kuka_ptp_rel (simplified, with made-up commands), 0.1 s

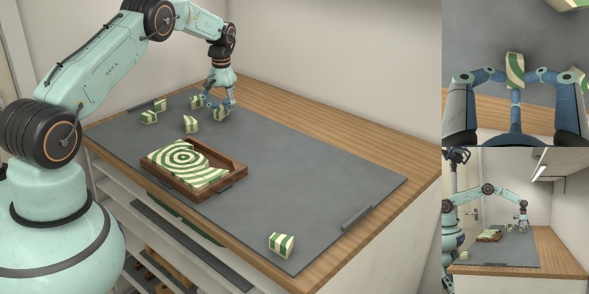R joints -15 58 55 -2 62 -61, 640 178 920, 1 0 -100, 22 97 0, 30, tips 0 -24 133, 20 12 132, -18 11 132. Torso joints 313. Base. Camera -273 -810 1592, 57 63 -52, 73 -68 -3

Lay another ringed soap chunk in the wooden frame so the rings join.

PTP_REL {A1 -0.03, A2 -1.00, A3 0.14, A4 0.01, A5 0.86, A6 0.01}
GRIP(14.7)
